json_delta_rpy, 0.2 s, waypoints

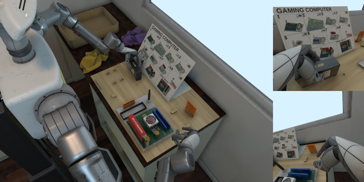R 526 -305 185, 14 76 -64, 98 -17 0, 6, tips 16 34 134, 17 66 135, 7 47 80, -11 43 71. L 618 263 75, -7 -50 -87, -99 15 0, 38, tips 14 -22 134, 25 -75 135, 6 -76 135, -11 -75 132. Base. Camera 81 -602 1133, 33 51 -79, 84 -53 0

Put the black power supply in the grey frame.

{"right": {"position": {"x": -0.6, "y": -0.2, "z": 0.1}, "thumb": {"thumb_x": -0.3, "thumb_y": 0.3, "thumb_z": 0.0}, "index": {"index_x": -0.1, "index_y": -0.1, "index_z": 0.0}, "middle": {"middle_x": 0.0, "middle_y": 0.0, "middle_z": 0.1}, "ring": {"ring_x": 0.0, "ring_y": -0.2, "ring_z": 0.0}}, "left": {"position": {"x": -1.3, "y": 0.5, "z": -0.8}, "rotation": {"roll": 0.3, "pitch": 0.3, "yaw": 0.2}, "grip": 0.19, "thumb": {"thumb_x": 6.5, "thumb_y": -51.4, "thumb_z": -22.3}, "index": {"index_x": -2.9, "index_y": 28.4, "index_z": -10.3}, "middle": {"middle_x": -0.5, "middle_y": 17.7, "middle_z": -6.4}, "ring": {"ring_x": 0.0, "ring_y": 8.9, "ring_z": -3.1}}, "base": {"forward": 0.0, "left": 0.2, "turn_left": 0.0}}
